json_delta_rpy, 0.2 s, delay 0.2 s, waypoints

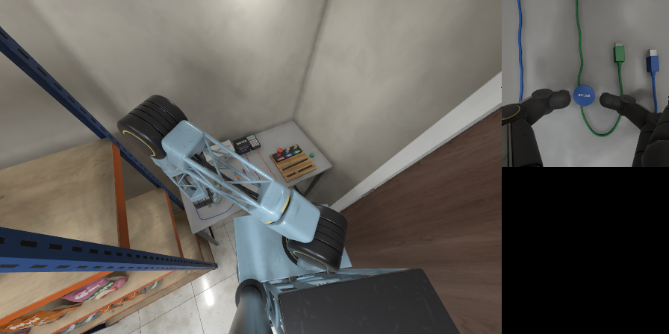R 450 396 826, 45 6 -89, 22 -97 4, 40, tips 0 -33 158, 30 124 157, 0 31 160, -30 124 158. Base. Camera 8 194 1827, 52 -7 -85, -14 -99 0

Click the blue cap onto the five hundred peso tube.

{"arm": {"position": {"x": 2.0, "y": -0.3, "z": -8.0}, "rotation": {"roll": 0.1, "pitch": 0.0, "yaw": 0.0}, "grip": 0.26, "thumb": {"thumb_x": 0.0, "thumb_y": 0.1, "thumb_z": 0.1}, "index": {"index_x": 0.0, "index_y": 0.1, "index_z": -0.1}, "middle": {"middle_x": 0.0, "middle_y": 0.3, "middle_z": 0.1}, "ring": {"ring_x": 0.0, "ring_y": 1.6, "ring_z": -1.6}}, "base": {"forward": 0.1, "left": 0.0, "turn_left": 0.0}}
